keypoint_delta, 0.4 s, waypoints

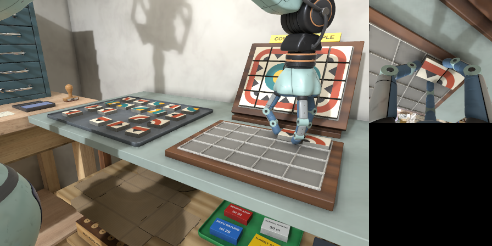R 248 194 508, 0 100 0, 81 0 -59, 53, tips 0 -30 145, 32 18 146, -32 18 147. Base. Camera 229, 0 31 95, 100 1 0

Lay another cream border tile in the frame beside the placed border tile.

R500487500492501506508501494t500491501i502501500m498503500 B500500500
